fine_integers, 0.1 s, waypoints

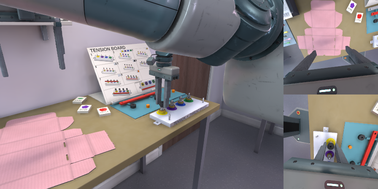R 436 23 63, 0 0 -100, 100 5 0, 36. L 471 474 271, 0 0 -100, 0 -100 0, 128. Base. Camera -106 539 380, 75 -56 -35, -60 -80 0
43578,2265,6261,-21699,-22699,-7,3588,47091,47354,27058,31398,6,-26,12800,0,0,0

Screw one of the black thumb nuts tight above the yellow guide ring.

43627,2232,6272,-21588,-22807,1,3685,47097,47282,27086,31408,6,-10,12800,3,33,2
